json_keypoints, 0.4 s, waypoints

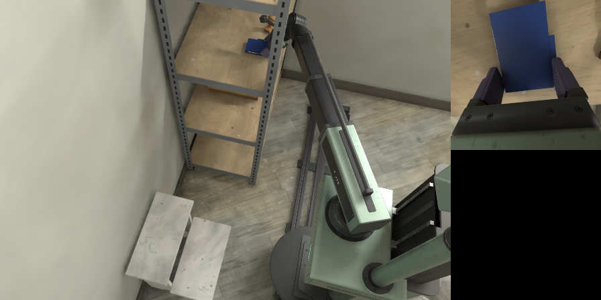R 457 -697 974, 53 0 -85, 0 -100 0, 75. Base. Camera 348 459 2129, 12 -47 -88, -97 -25 0
{"arm": {"points": [393.2, -696.5, 1076.1, 456.7, -649.5, 974.2, 456.9, -744.0, 974.5]}, "base": [0.0, 0.0, 0.000]}

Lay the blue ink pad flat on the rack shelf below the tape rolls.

{"arm": {"points": [393.1, -696.4, 1071.5, 456.7, -654.4, 969.6, 456.9, -739.0, 969.9]}}
